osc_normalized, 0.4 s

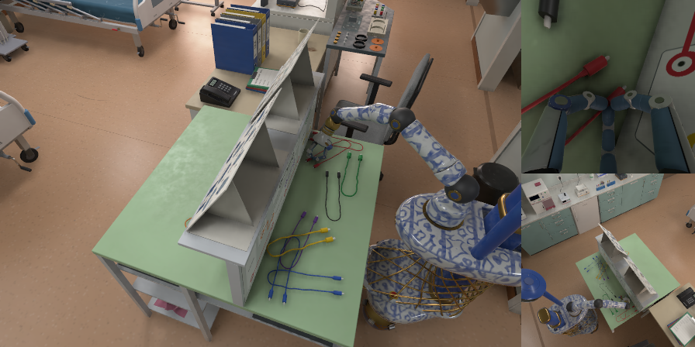R 655 -192 7, 32 45 -83, 95 -14 29, 6, tips 0 -10 133, 11 7 130, -8 5 133. Base. Camera 532 962 1185, 21 -62 -75, -95 -32 0

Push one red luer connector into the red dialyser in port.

[0.000, -0.001, 0.032, 0.000, 0.000, 0.000, 1.00, 0.000, 0.000, 0.000, 0.007, -0.001, 0.002, 0.000, 0.000, 0.000, 0.000, 0.000, 0.000]
